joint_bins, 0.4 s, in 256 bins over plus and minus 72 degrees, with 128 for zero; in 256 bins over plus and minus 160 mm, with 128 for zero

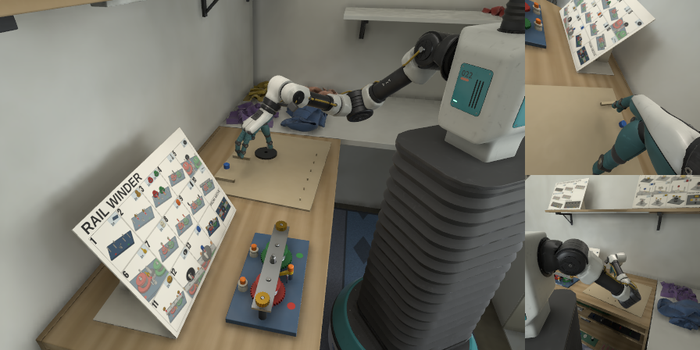R joints 11 43 107 45 -74 3, 489 -397 98, 0 0 -100, 98 17 0, 96, tips 15 -12 123, 24 106 124, 7 106 126, -10 41 66, -22 39 59. Torso joints 345. Base. Camera 812 557 642, -29 -79 -54, -94 34 0

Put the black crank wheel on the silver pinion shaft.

123 148 119 167 139 92 255 128 128 128 128 128 128 128 128 128 128 128 128 128 128 128 128 128 128 128
